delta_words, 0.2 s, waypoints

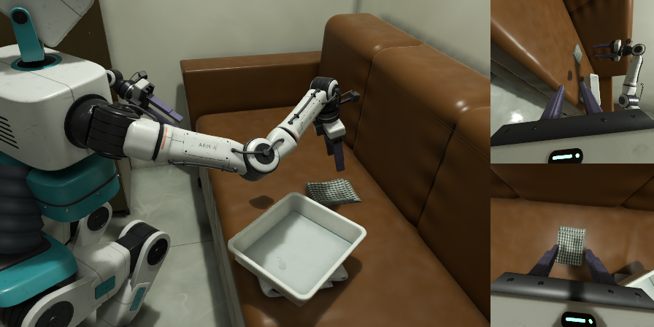R 289 678 976, 29 95 11, 18 6 -98, 69. L -217 632 1104, 83 46 -31, 39 -88 -27, 40. Camera 1236, 1 58 81, 100 -1 0

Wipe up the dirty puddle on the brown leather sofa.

R right 8 away 11 tipnear 3 ccw 2 tipright 1 L right 0
